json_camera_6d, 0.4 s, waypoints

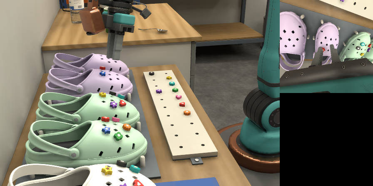R -78 -112 1028, -14 97 20, 57 25 -78, 23. Camera 446, -3 -91 -41
{"arm": {"position": [-0.078, -0.112, 1.028], "rotation": [0.810, -0.004, 0.586, 0.568, 0.248, -0.785], "gripper": 0.023}}

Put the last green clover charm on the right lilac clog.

{"arm": {"position": [0.061, -0.076, 1.032], "rotation": [0.986, -0.046, 0.160, 0.166, 0.362, -0.917], "gripper": 0.027}}
